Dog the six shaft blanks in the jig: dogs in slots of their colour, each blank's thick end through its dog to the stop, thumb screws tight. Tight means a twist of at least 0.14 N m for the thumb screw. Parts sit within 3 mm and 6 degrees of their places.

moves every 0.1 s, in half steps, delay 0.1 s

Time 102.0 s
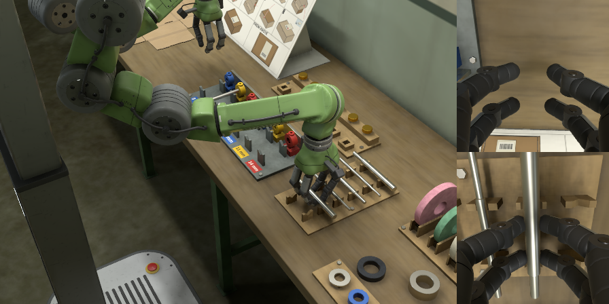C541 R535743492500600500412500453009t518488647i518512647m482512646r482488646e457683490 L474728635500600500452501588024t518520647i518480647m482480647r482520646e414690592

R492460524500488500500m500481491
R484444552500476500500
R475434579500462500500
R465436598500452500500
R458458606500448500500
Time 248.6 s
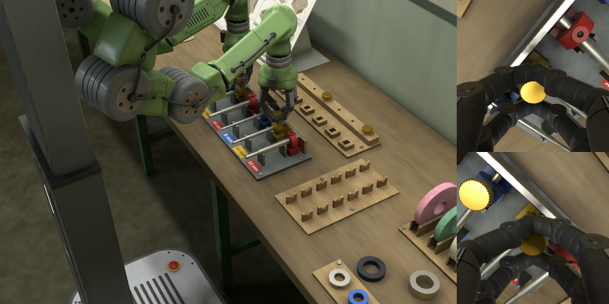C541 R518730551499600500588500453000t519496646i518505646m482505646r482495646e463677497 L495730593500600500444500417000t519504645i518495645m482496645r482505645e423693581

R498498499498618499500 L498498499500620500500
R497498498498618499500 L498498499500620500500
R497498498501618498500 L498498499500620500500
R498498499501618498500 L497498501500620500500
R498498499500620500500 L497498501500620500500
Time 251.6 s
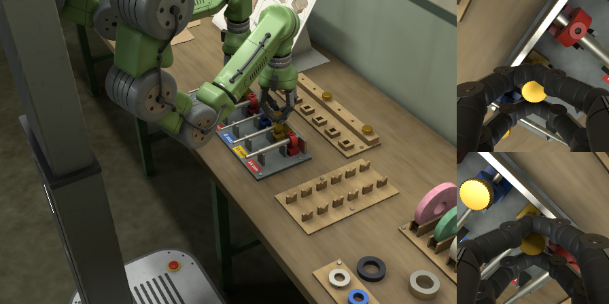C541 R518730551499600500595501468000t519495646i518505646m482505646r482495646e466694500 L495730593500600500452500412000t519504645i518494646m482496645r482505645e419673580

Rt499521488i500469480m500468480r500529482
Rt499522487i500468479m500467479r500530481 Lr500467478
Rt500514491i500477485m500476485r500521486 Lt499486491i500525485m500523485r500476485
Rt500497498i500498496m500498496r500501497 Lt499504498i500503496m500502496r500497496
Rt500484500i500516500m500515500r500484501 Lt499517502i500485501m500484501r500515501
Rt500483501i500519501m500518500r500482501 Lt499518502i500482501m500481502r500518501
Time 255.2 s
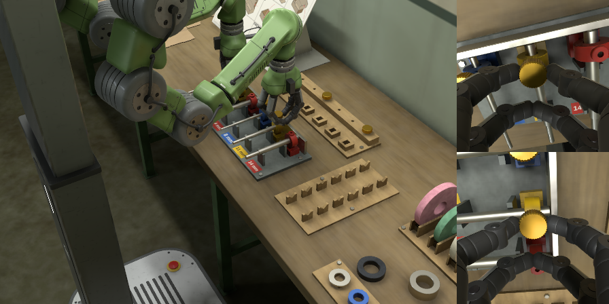C541 R519730547500600500594500533020t518483646i518519646m482506642r482495642e465691498 L491731592500600500516500401019t519517646i518482646m482495641r482506641e416679579

R494498499500528500500t501524488i500465482m500480488r500521487 L499498506500530500500
R497498498500512500500t501525487i500464480m500478486r500522486e500504500 Le498488499
Ri500464481m500478487
R498498499
R498498499500502500500
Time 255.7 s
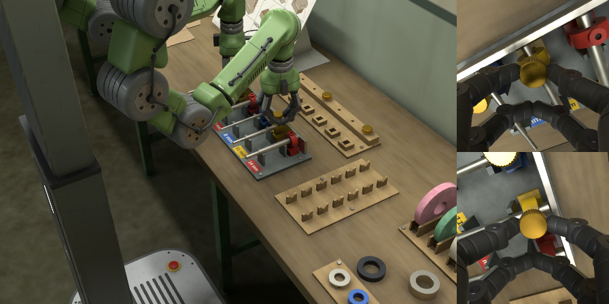C541 R519730547500600500599500516019t517483646i518518646m482505642r482495642e465692498 L491731593499600500498500400019t520517646i518483646m482495641r482506641e416677579

R497498498500510500500 L499498502501510498500
R496498500500518500500 L498498503501518498500
R497498498500516500500 L499498502500514500500
hold
R498498499i499464481m500479487
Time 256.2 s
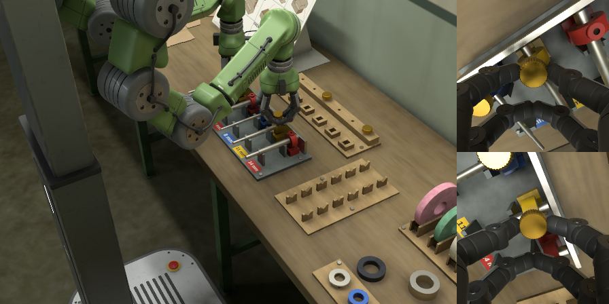C541 R518730547499600500600501508019t517483646i518518646m482505642r482495642e464693498 L491731594499600500490499400019t520517646i518483646m482495641r482506641e416676579

Ri499464481 Li501535481m500520488
Ri498464481 Li501535481
R497498498500512500500i498464481 Li502535481
R496498500500520500500i498464481 Li502535481
R496498500501516498500i498464481 Li502535481
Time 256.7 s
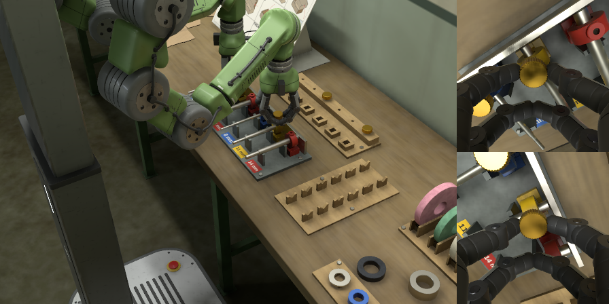C541 R518730547499600500600501501019t517484646i518518646m482505642r482495642e464693498 L491731594499600500490499400019t520517646i518483646m482495641r482506641e416676579

Ri498464481 Li502535481
Ri498464481 Li502535481
Ri497464481 Li502535481
Rt502519492i498472487m500484491r500517491 Lt499480492i502527488m500516492r500484492
Rt501507498i499490497m500494498r500506498 Lt499493498i501510497m500506498r500494498
Rt500499500i500501500m500501500r500499500 Lt500501500i500499500m500499500r500501500
Rt500499500i500501500m500501500 Lt500501500i500499500
Rt500498499i500501499m500501499r500499499 Lt500501499i500498499m500499499r500501499
Ri500502500m500502500r500498500 Lt500502500i500498500m500498500r500502500
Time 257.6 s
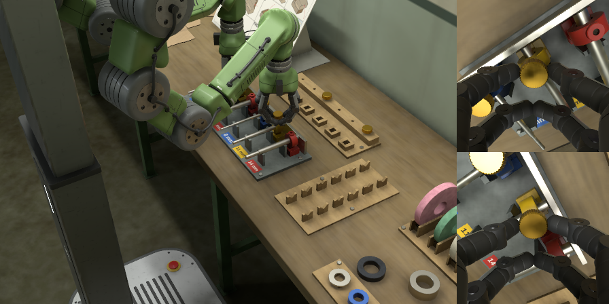C541 R518730547500600500600500498024t516481646i518521646m482507642r482493642e464693497 L491730594499600500490500401024t520520647i518480646m482493642r482508642e416676579

Rt500495500i500505500m500508501r500492501 Lt500505500i500495500m500492501r500508501
Rt501494500i500506500m500512503r500487503 Lt499505500m500488503r500511503
Ri500503500m500513503r500487503 Lt499503500i500497501m500487504r500512504
Rt502499500i500500501r500490502 Lt499500500m500490503r500509503
Ri500499501m500506502r500494502 Lm500493502r500506502
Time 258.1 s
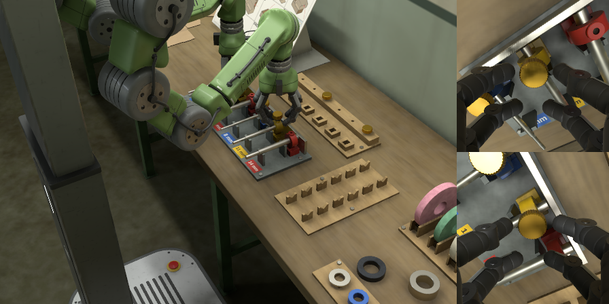C541 R518730547500600500600500498035t518475646i518526646m482521645r482479645e464693497 L491730594499600500490500401033t519525646i518476647m482480645r482520645e416676579

Ri500499500 Lr500504501
R498498499m500502501r500498501 L498498499
R498490499 L498490499
R498480499m500501500 L498480499
R498468499e502494501 L497468501e502500501
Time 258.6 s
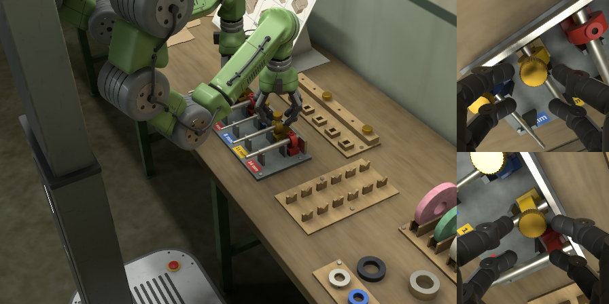C541 R518728547500600500600500498033t519476646i518524647m482524647r482476647e464692498 L491729594499600500490500401033t519524646i518476647m482476646r482524646e416675579

R501464498500498500500 L500462500500496500500
R510474499499484502500 L511474497500474500500
R521490501499466502500 L524490496500448500500
R533500499500448500500 L538500493500420500500
R545500500500434500500 L549500493500398500500
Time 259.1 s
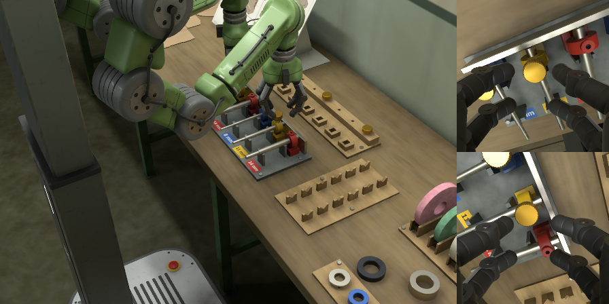C541 R522723547499600500598501521033t519476646i518524647m482524647r482476647e467688500 L495724593500600500525500403033t519524646i518476647m482476646r482524646e421677580

R548498502500428500500 L554498493500388500500
R547498501501428498500 L552498492500386500500
R545498500501428498500 L550498491501386498500
R546498498501428498500 L550498491503388499500
R545498500500428500500 L552498492500386500500
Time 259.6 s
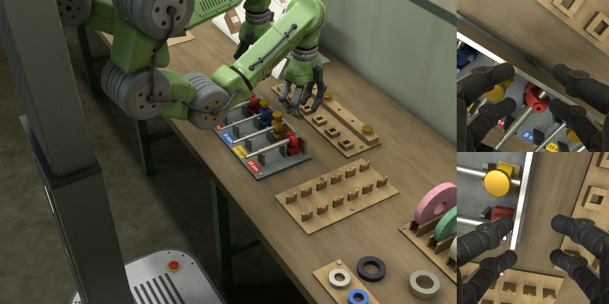C541 R535723547499600500565501576033t519476646i518524647m482524647r482476647e475684504 L510724591499600500596501471033t519524646i518476647m482476646r482524646e436681582

R547498501500428500500 L552498492500386500500
R547498501501428498500 L552500492501386498500
R547500501501428498500 L552498492501386498500
R545498500501428498500 L551498494501386498500
R545498500500426500500 L551498494500386500500
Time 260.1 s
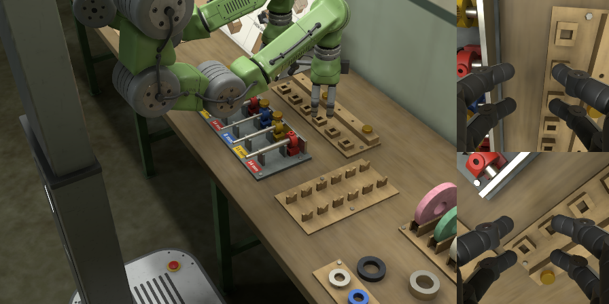C541 R548724547499600500504500600033t519476646i518524647m482524647r482476647e484679508 L524724590499600500574500568033t519524646i518476647m482476646r482524646e451683582

R545498500500428500500 L550498491500386500500
R547498501501428498500 L552496492501386498500
R547498501501428498500 L552498492501386498500
R544498501501428498500e533450511 L551498494501388498500e528496501
R544498501501428498500 L551498494501386498500e548482502
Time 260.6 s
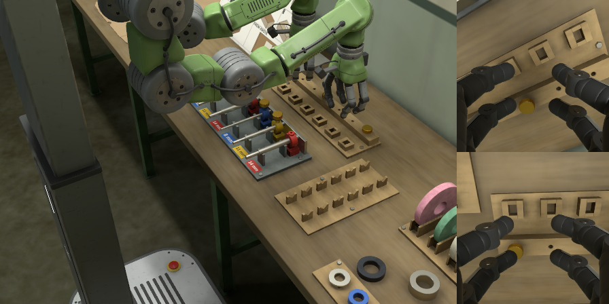C541 R561724548499600500441500581033t519476646i518524647m482524647r482476647e494671511 L539724588499600500480500598033t519524646i518476647m482476646r482524646e464681582

R544500501501428498500 L551500494500386500500e546472498
R546512502501428498500 L549514493500386500500
R544528501499430497500 L549530493501390498500
R536544499499440497500 L541544495499406497500
R526548500500456500500 L529546495499428497500
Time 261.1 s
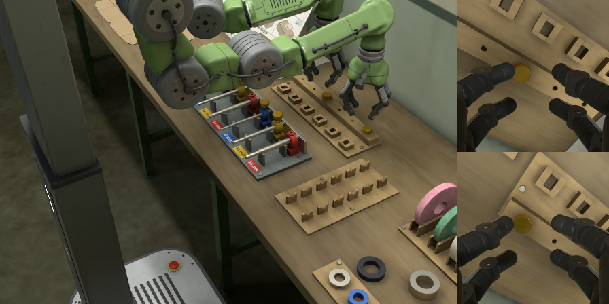C541 R573730548500600499405500531033t519476646i518524647m482524647r482476647e503667514 L552730586499600500407499538033t519524646i518476647m482476646r482524646e476674582

R512534500500476500500 L513534498499460497500
R500516500501492498500 L500518500
R494506501 L494506501
L494500501501500498500
R497498501
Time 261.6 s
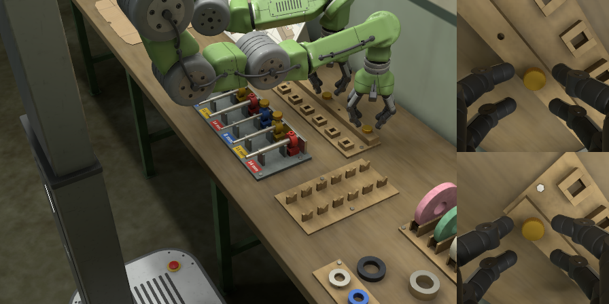C541 R575735548500600500402500521033t519476646i518524647m482524647r482476647e505668514 L554735586500600500402500521033t519524646i518476647m482476646r482524646e477673582

hold
hold
hold
R496498500
L494498501
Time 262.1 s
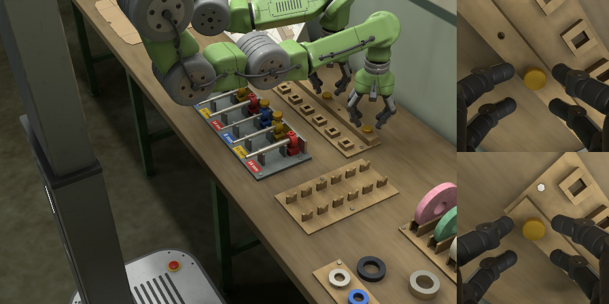C541 R575735548500600500402500521033t519476646i518524647m482524647r482476647e505668514 L554735586500600500402500521033t519524646i518476647m482476646r482524646e477673582

hold
hold
hold
R497510501t500504500i500495500m500495500r500505500 L496510502t499495500i500506499m500504500r500496500
R497522501 L496520502
R496526500t500504500i500495500m500495500r500505500 L494526501t500495500i500505500r500495500
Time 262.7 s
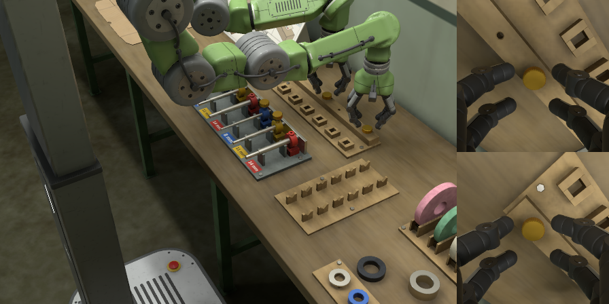C541 R575737548500600500402500521029t519478646i518523647m482522647r482478647e505669514 L554737586500600500402500521028t519522647i518478647m482478646r482523646e477674582

R497524501t500504501i500495500m500495500r500505500 L496524502t500495500i500504500m500504500r500495500
R497518498t500504501i500495500m500495500r500505500 L496518502t500495500i500504500m500504500r500496500
R498510499t500504500i500495500m500495500r500505500 L497510501t500495500i500505500r500496500
Rt500506500i500495500m500495500r500505500 Lt500495500i500505500m500504500r500495500
Rt500506500i500495500m500495500r500505500 L496498500t500495500i500504500m500504500
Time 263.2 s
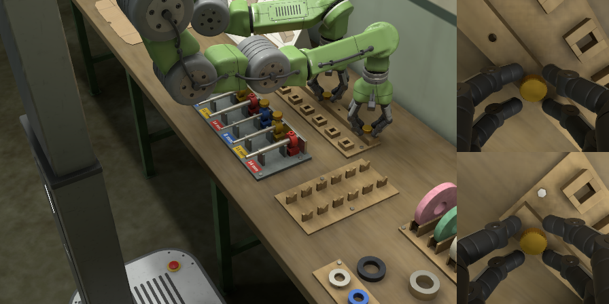C541 R575742548499600500402500521016t519484647i518515647m482515647r482485647e505671514 L554742586499600500402499521013t518514646i518485646m482483646r482516646e477674582

Rt500505500i500495500m500495500r500505500 Lt500495500i500505500r500495500
Rt500506500i500495500m500495500r500505500 Lt500495500i500505500m500504500r500495500
Rt500505500i500495500m500495500r500505500 Lt500495500i500505500m500504500r500495500
Rt500505500i500495500m500495500r500505500 Lt500495500i500505500m500504500r500495500
Rt500501499i500498499m500498499r500502499 Lt500497500i500505500m500504500r500495500
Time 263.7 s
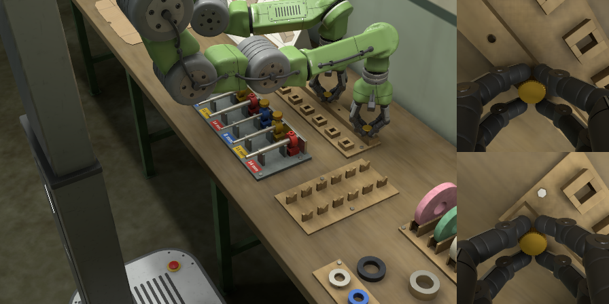C541 R575742548500600500402500521000t519493647i518509647m482509647r482492647e505671514 L554742586500600500402500521000t518507647i518491647m482489646r482509647e477674582

Rt500508496i500488495m500489495r500512495 Lm500504500r500495500
Rt500515493i500479489m500479489r500521489 Li500502499m500500501r500499499
Rt500519490i500474485m500474485r500527485 Lt500492496i500511495m500509496r500490495
Rr500525485 Lt500485492i500520489m500518490r500481489
Lt500480489i500527484m500525485r500475485
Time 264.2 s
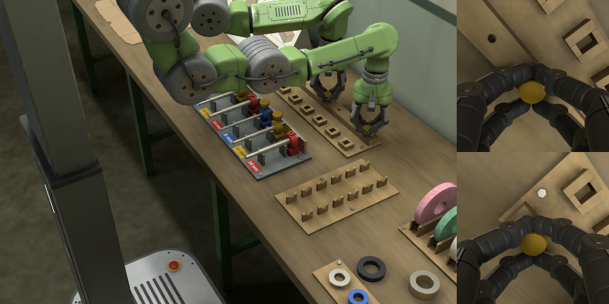C541 R575742548500600500402500521000t519496646i518506646m482506646r482495646e505671514 L554742586500600500402500521000t518505647i518493647m482492646r482505646e477674582

Lm500523487
Lt500482490r500477487
hold
hold
hold
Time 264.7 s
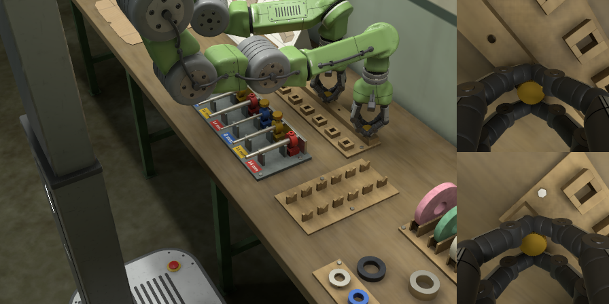C541 R575742548500600500402500521000t519496646i518506646m482506646r482495646e505671514 L554742586500600500402500521000t519504646i518493646m482493645r482504645e477674582

R494496501
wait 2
R497498501
hold
R497494501 L497494501
R497486501 L497486501
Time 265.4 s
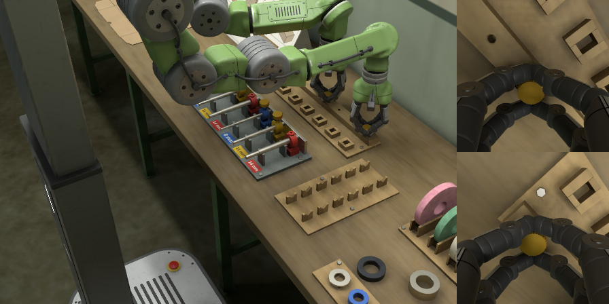C541 R575741548500600500402500521000t519496646i518506646m482506646r482495646e505671514 L554742586500600500402500521000t519504646i518493646m482493645r482504645e477674582

R497470501 L497470501
R496452500 L496452502
R489432498500486500500e496468500 L488432500500494500500e503496502
R474416496500462500500e484460495 L472416496500484500500e500500500
R456428491500434500500 L454426495500470500500e477522500
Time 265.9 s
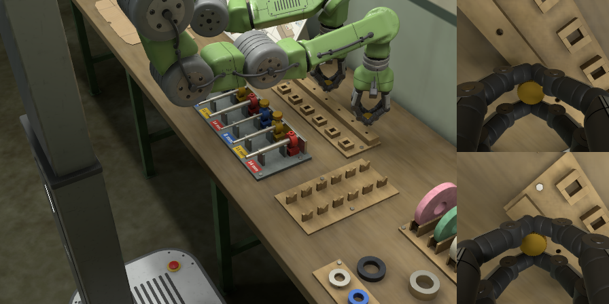C541 R573728548500600500400500509000t519496646i518506646m482506646r482495646e502665513 L552728586500600500401500516000t519504646i518493646m482493645r482504645e475675582

R442462487500408500500 L436462493500458500500
R433490487499392502500 L428490491499452502500
R433498487497388501500 L428498491499450502500
R433500487497388501500 L429502493501450503500
R432500484499388502500e450532478 L429502493501450503500
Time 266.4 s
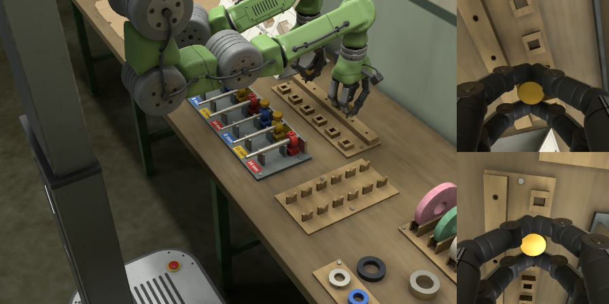C541 R557723544501600500433500426000t519496646i518506646m482506646r482495646e488663508 L535723584501600500403501475000t519504646i518493646m482493645r482504645e462686581

R431498486501388503500 L429500493501450503500
R431500486499388502500 L428500491499448502500
R432498484499386502500e453542478 L425500491499448502500
R431498486499386502500 L427500492499450502500
R433500487501388503500e452534475 L430500492501452503500
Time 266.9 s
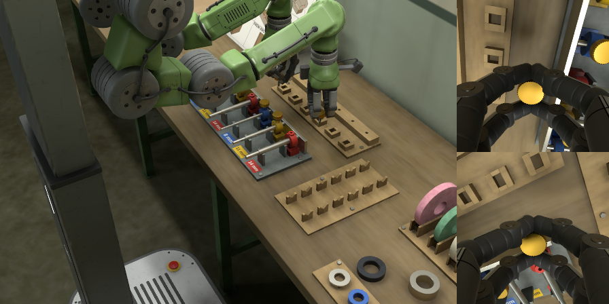C541 R539723540500600500529500404000t519496646i518506646m482506646r482495646e474672501 L517723582500600499425500434000t519504646i518493646m482493645r482504645e445689580

R434500485499388502500 L430500492502450501500
R440500486499400502500 L437500491502456501500
R451500491499418502500e465506481 L449500494499464502500
R469502493500446500500 L467502496499476502500
R486508496501476503500 L485508498
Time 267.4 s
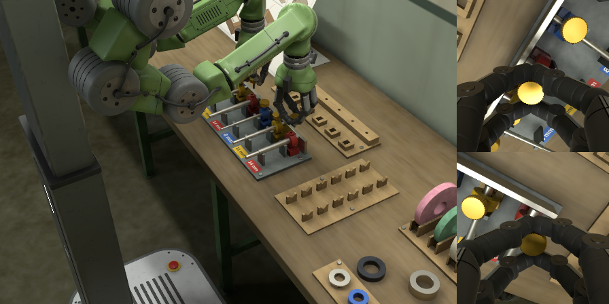C541 R526723537501600500589499454000t519496646i518506646m482506646r482495646e463675495 L502723580500600500453500412000t519504646i518493646m482493645r482504645e431689579

R496508500501494503500 L498508499
R500504500
hold
L496498500
hold
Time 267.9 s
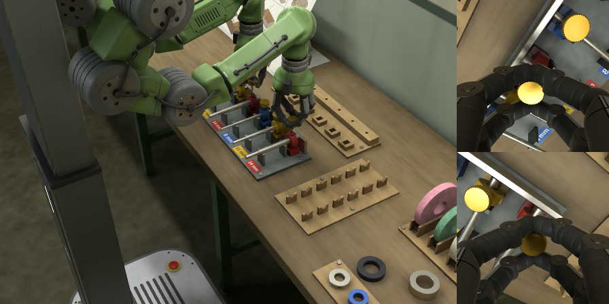C541 R526724537499600500590501457000t519496646i518506646m482506646r482495646e463675495 L503724580499600500453499412000t519504646i518493646m482493645r482504645e431689579

R496500500 L497502498
R497506501 L498508496
R499510502 L498510496
R500508500 L498510496
R498506499 L497508498
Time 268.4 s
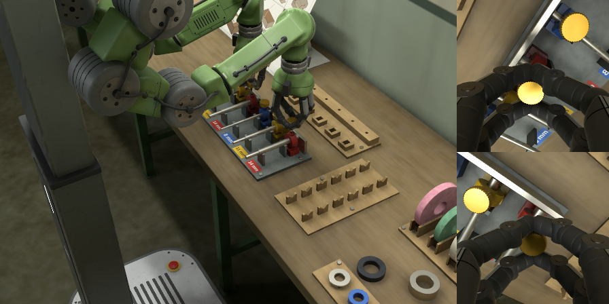C541 R526726537499600500590501457000t519496646i518506646m482506646r482495646e463676495 L502726579499600500453500412000t519504646i518493646m482493645r482504645e430691579

R498506499 L498506499
R497504501 L497504501
R497502501
hold
hold
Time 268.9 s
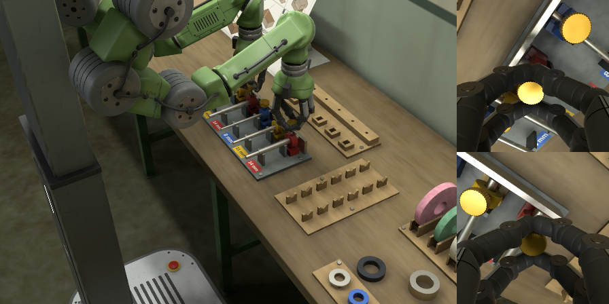C541 R526727537499600500590501457000t519496646i518506646m482506646r482495646e463676495 L502727579500600500453500412000t519504646i518493646m482493645r482504645e430692579

hold
hold
hold
R498500499
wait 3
R498502499 L498504499
R496506500 L499510497
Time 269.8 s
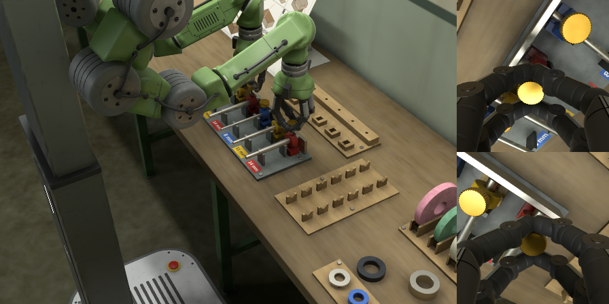C541 R526727537499600500590501457000t519496646i518506646m482506646r482495646e463677495 L502728579500600500453500412000t519504646i518493646m482493645r482504645e430692579

R496508500 L501512498
R497508498498508499500 L500508500500508500500
R497504498498548499500 L499504502500546500500
R498500499501590498500 L497502501500590500500
R498498499501610498500 L497502501500614500500
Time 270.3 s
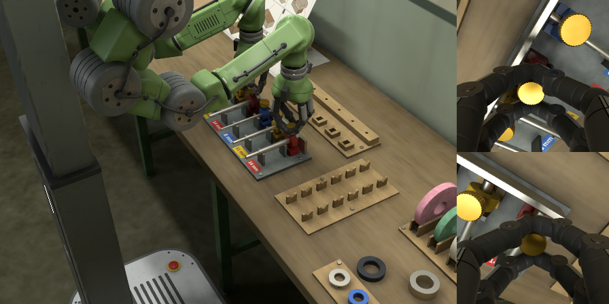C541 R525729537500600499578500437000t519496646i518506646m482506646r482495646e462679495 L503730579500600500435500424000t519503646i518493646m482494645r482504645e430692579

R498498499500616500500 L497502501500620500500
R498498499500616500500 L498502499500618500500
R500498500500616500500 L498502499500618500500
R500498500498618499500 L497502501500620500500
R497498501498618499500 L497502501500620500500
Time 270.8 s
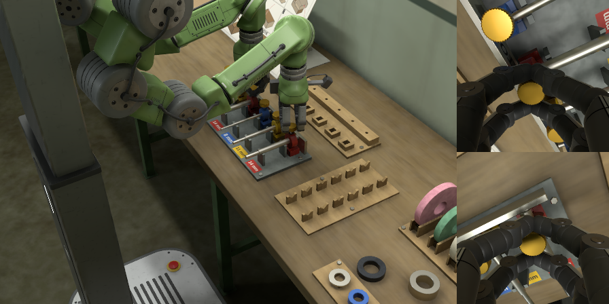C541 R525729537500600500484500401000t519496646i518506646m482506646r482495646e463684495 L503730579500600500402500520000t519503646i518493646m482494645r482504645e429688579

R497498501500616500500 L497502501500618500500
R498498499500616500500 L498502499500618500500
R498498499500616500500 L498502499500620500500
R498498499500616500500 L498502499500620500500
R500500500498616499500 L497502501500618500500
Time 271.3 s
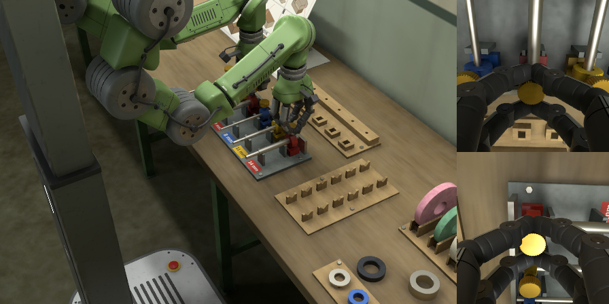C541 R525729537500600500406500465000t519496646i518506646m482506646r482495646e464690496 L503730579500600500471500596000t519503646i518493646m482494645r482504645e428684579

R500498500498616499500 L496502500500618500500
R498498499500616500500 L497502498500618500500
R498498499500616500500 L498502499500618500500
R498498499500618500500 L498502499500620500500
R498500499500618500500 L497502498500620500500
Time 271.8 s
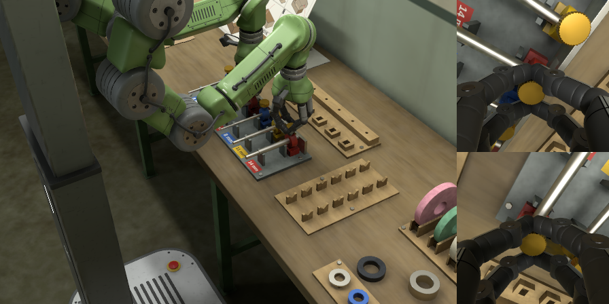C541 R525729537500600500424500565000t519496646i518506646m482506646r482495646e466694497 L503730579499600500570500571000t519503646i518493646m482494645r482504645e427679579

R498500499500616500500 L497502498498618499500
R498498499500616500500 L496502500498620499500
R498498499500616500500 L496502500500620500500
R498500499500616500500 L497502501500618500500
R498500499498616499500 L497502501500618500500e500500500
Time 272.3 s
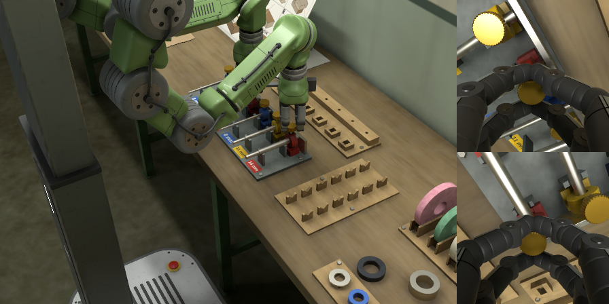C541 R525729537500600500520500598000t519496646i518506646m482506646r482495646e466695497 L503730579499600500596501471000t519503646i518493646m482494645r482504645e426675579

R498498499498616499500 L497502501498618499500
R497498501500618500500 L497502501498618499500e497506501
R497498501500618500500 L497502501500618500500
R498500499500618500500 L497502501500618500500e500502500
R498500499501616498500 L497502501500618500500
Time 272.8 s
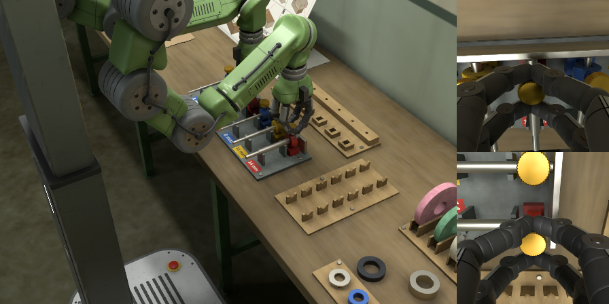C541 R525729537499600499595501530000t519496646i518506646m482506646r482495646e466694497 L503730579499600500521500402000t519503646i518493646m482494645r482504645e426675579

R498498499499616497500 L497502501498618499500e497502501
R498498499498610499500e497492501 L497502501500610500500
R498498499500570500500 L497502501500570500500
R500500500500526500500 L497502501500526500500
hold
